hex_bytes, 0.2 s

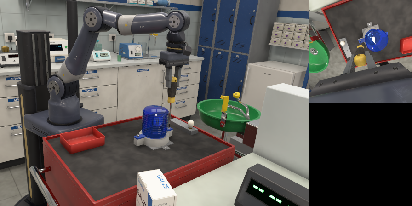R 84 251 966, 0 100 1, -77 1 -64, 31. Camera 1358, 2 33 95, 100 -7 0

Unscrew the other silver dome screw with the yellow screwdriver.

80B8117FF7ED804280CDF
